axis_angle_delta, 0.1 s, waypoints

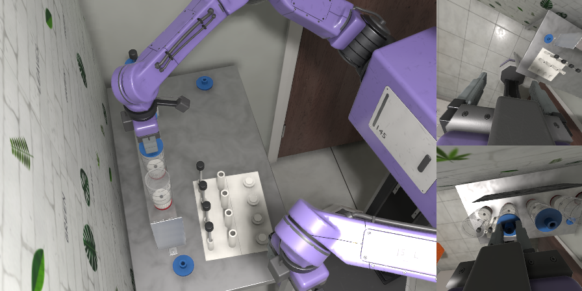R 593 -298 1075, -1 1 -100, -19 -98 -1, 28. L 494 143 1184, 0 0 -100, 0 -100 0, 94. Base. Camera 719 318 2020, -24 -48 -85, -90 44 0

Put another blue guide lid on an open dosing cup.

right position: -2.2 1.7 3.6; rotation: -0.95 0.28 -0.15 0.1
left position: 0.0 -0.1 0.0
base: 0.0 0.0 0.0
